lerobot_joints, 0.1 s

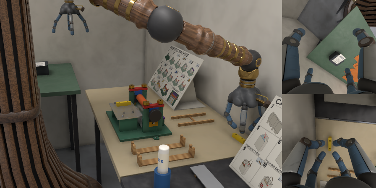R joints 49 70 -102 61 77 -66 -124, 793 -461 73, 7 1 -100, -77 64 -5, 43, tips 0 -32 179, 31 0 179, 0 31 178, -31 0 178. L joints 14 93 101 130 -86 -80 -54, 204 660 320, 0 0 -100, 0 -100 0, 195, tips 0 110 179, 110 0 179, 0 -110 179, -110 0 179. Torso joints 484. Base. Camera 51 -1338 605, 30 89 -35, 95 -31 2
{"right_j1.pos": 49.2, "right_j2.pos": 70.4, "right_j3.pos": -101.8, "right_j4.pos": 60.9, "right_j5.pos": 77.2, "right_j6.pos": -66.1, "right_j7.pos": -124.2, "right_grip.pos": 22, "right_thumb_x.pos": 0.0, "right_thumb_y.pos": -32.0, "right_thumb_z.pos": 178.8, "right_index_x.pos": 31.3, "right_index_y.pos": -0.4, "right_index_z.pos": 178.6, "right_middle_x.pos": 0.0, "right_middle_y.pos": 31.0, "right_middle_z.pos": 178.5, "right_ring_x.pos": -30.9, "right_ring_y.pos": -0.4, "right_ring_z.pos": 178.4, "left_j1.pos": 14.1, "left_j2.pos": 93.2, "left_j3.pos": 100.6, "left_j4.pos": 130.0, "left_j5.pos": -85.6, "left_j6.pos": -80.0, "left_j7.pos": -54.3, "left_grip.pos": 100, "left_thumb_x.pos": 0.0, "left_thumb_y.pos": 109.7, "left_thumb_z.pos": 178.9, "left_index_x.pos": 109.7, "left_index_y.pos": 0.0, "left_index_z.pos": 178.9, "left_middle_x.pos": 0.0, "left_middle_y.pos": -109.8, "left_middle_z.pos": 178.8, "left_ring_x.pos": -109.8, "left_ring_y.pos": 0.0, "left_ring_z.pos": 178.8, "t1.pos": 484.0, "forward.pos": 0.0, "left.pos": 0.0, "turn_left.pos": 0.0}

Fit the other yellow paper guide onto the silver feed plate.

{"right_j1.pos": 48.4, "right_j2.pos": 69.1, "right_j3.pos": -102.4, "right_j4.pos": 58.8, "right_j5.pos": 76.8, "right_j6.pos": -64.4, "right_j7.pos": -124.9, "right_grip.pos": 22, "right_thumb_x.pos": 0.0, "right_thumb_y.pos": -31.9, "right_thumb_z.pos": 178.8, "right_index_x.pos": 31.0, "right_index_y.pos": -0.4, "right_index_z.pos": 178.8, "right_middle_x.pos": 0.0, "right_middle_y.pos": 31.3, "right_middle_z.pos": 178.6, "right_ring_x.pos": -31.3, "right_ring_y.pos": -0.4, "right_ring_z.pos": 178.6, "left_j1.pos": 14.1, "left_j2.pos": 93.2, "left_j3.pos": 100.6, "left_j4.pos": 130.0, "left_j5.pos": -85.6, "left_j6.pos": -80.0, "left_j7.pos": -54.3, "left_grip.pos": 100, "left_thumb_x.pos": 0.0, "left_thumb_y.pos": 109.7, "left_thumb_z.pos": 178.9, "left_index_x.pos": 109.7, "left_index_y.pos": 0.0, "left_index_z.pos": 178.9, "left_middle_x.pos": 0.0, "left_middle_y.pos": -109.8, "left_middle_z.pos": 178.8, "left_ring_x.pos": -109.8, "left_ring_y.pos": 0.0, "left_ring_z.pos": 178.8, "t1.pos": 483.9, "forward.pos": -0.1, "left.pos": -0.1, "turn_left.pos": 0.0}
